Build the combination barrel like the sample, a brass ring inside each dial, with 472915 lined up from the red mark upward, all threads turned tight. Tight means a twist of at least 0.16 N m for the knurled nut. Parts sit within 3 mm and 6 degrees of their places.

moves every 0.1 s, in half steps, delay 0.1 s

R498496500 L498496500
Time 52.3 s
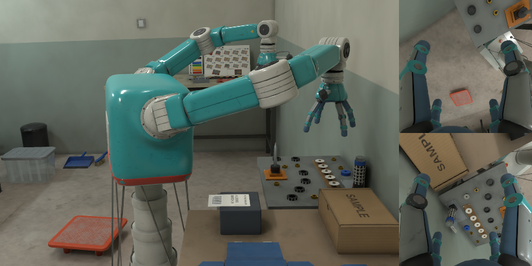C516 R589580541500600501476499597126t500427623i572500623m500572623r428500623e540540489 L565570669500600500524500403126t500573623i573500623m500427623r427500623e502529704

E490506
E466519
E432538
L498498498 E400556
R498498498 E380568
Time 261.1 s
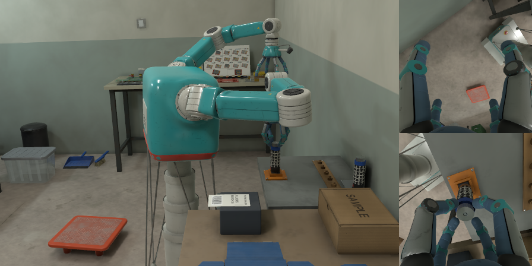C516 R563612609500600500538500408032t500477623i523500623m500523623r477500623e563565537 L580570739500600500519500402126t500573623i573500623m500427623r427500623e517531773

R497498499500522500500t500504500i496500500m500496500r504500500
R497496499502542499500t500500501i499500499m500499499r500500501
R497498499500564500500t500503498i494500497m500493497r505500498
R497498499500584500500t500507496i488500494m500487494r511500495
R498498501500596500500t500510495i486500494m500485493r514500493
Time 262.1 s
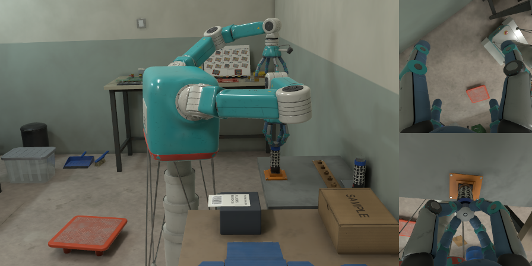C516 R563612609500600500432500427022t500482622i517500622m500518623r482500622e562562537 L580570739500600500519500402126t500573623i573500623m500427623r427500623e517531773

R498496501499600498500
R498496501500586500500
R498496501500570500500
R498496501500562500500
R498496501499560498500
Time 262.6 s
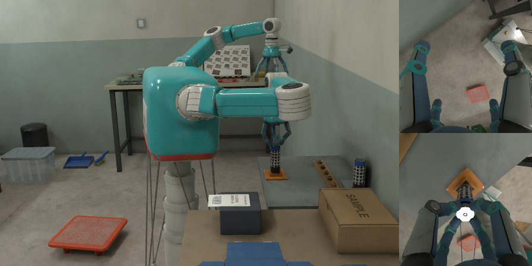C516 R563612609500600500400500510023t500482622i518500622m500518623r481500622e562561537 L580570739500600500519500402126t500573623i573500623m500427623r427500623e517531773

R500496500499560498500e498490496
R498496501500556500500
R498496501500544500500
R500496500500530500500
R499496498500522500500
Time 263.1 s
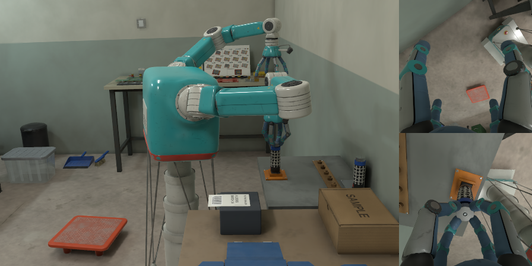C516 R563612609500600500415500553022t500482622i517500622m500517622r482500622e562559537 L580570739500600500519500402126t500573623i573500623m500427623r427500623e517531773

R499498498500522500500
R498498501500522500500
R498496501500520500500
hold
hold
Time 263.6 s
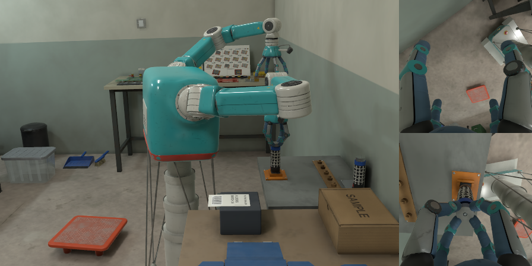C516 R563612609500600500429500570022t500482622i517500622m500517622r482500622e562559537 L580570739500600500519500402126t500573623i573500623m500427623r427500623e517531773

hold
Rt500504498i493500497m500494497r506500497
Rt500500499i499500500m500499500r501500500
Rt500498500i501500500m500501500r499500500
Rt500497500i503500500m500503500r497500500
R499498498499502498500t500497501i504500500m500504500r496500500
Rt500492501i510500500m500509500r492500500
Rt500491501i511500500m500511500r490500501
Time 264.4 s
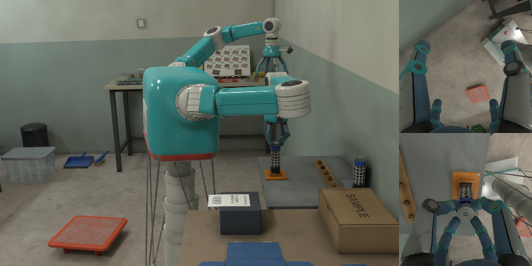C516 R563612609500600500430500572030t500478622i521500623m500521623r478500622e562559537 L580570739500600500519500402126t500573623i573500623m500427623r427500623e517531773

Rt500492500
hold
Rt500498500
R498492501
R498480501r499500500
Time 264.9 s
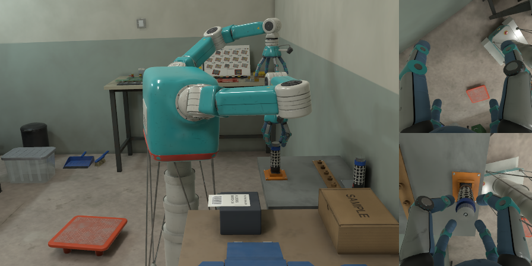C516 R563612609500600500430500572049t500469623i531500623m500531623r469500623e562559537 L580570739500600500519500402126t500573623i573500623m500427623r427500623e517531773

R498460501
R497438499500502500500
R490424497
R482420494
R475424493
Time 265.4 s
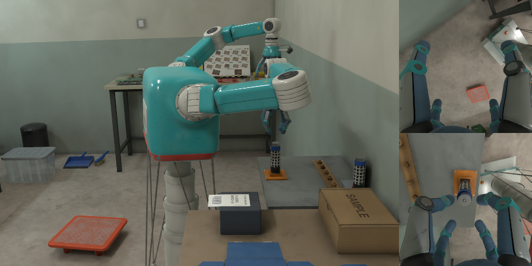C516 R562598609500600500431500572050t500468623i531500623m500531623r469500623e561553537 L580570739500600500519500402126t500573623i573500623m500427623r427500623e517531773

R470434491
R473450492
R480466493
R490480496
hold
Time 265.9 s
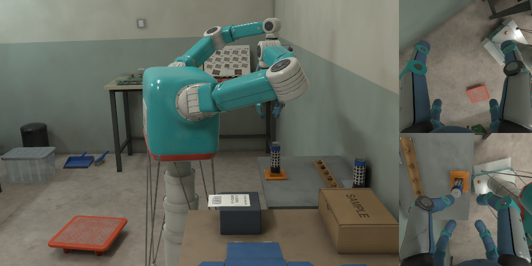C516 R556585606500600500431501572050t500468623i531500623m500531623r469500623e557545536 L580570739500600500519500402126t500573623i573500623m500427623r427500623e517531773

hold
R498498501
hold
hold
hold
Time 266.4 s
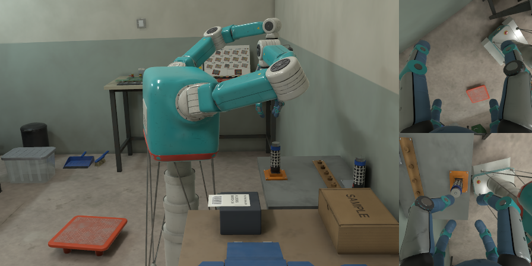C516 R556585606500600500431500572050t500468623i531500623m500531623r469500623e557544535 L580570739500600500519500402126t500573623i573500623m500427623r427500623e517531773

hold
hold
hold
hold
hold
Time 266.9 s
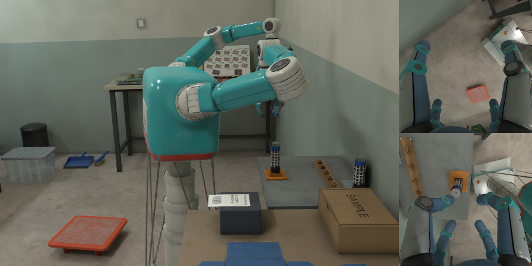C516 R556585606500600500431500572050t500468623i531500623m500531623r469500623e557544536 L580570739500600500519500402126t500573623i573500623m500427623r427500623e517531773

done
